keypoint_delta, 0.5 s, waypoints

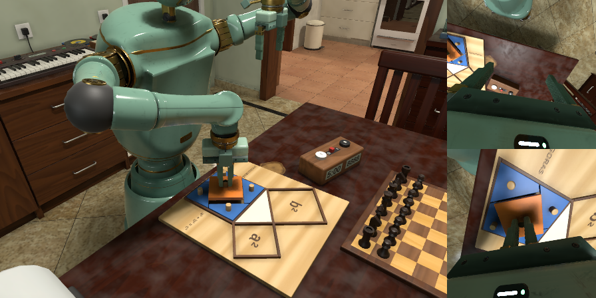R -2 532 672, 0 100 0, 100 0 4, 12. L 140 290 1018, 0 100 0, 61 0 79, 110. Base. Camera 592, -1 54 84, 100 1 0

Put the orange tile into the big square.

R501508500512499500487499499 L500500500 B500500500
